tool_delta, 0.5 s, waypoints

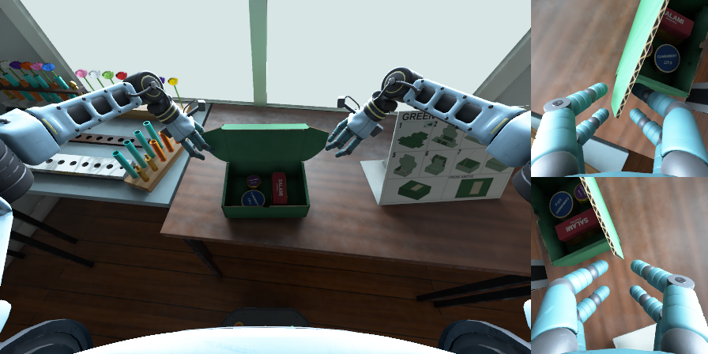R 210 467 451, -44 90 2, 35 15 92, 26, tips 19 -21 131, 19 21 131, -19 21 131, -19 -21 131. L -185 478 451, 44 90 0, 32 -15 -93, 27, tips 19 21 131, 19 -22 131, -19 -21 131, -19 22 131. Base. Head 0 54. Camera 634, 0 81 58, 100 0 0

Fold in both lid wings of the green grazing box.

R517495521502499494501i500500500m500500500r500499500 L499501499500500500501i500500500m500499500r500500500 B500500500
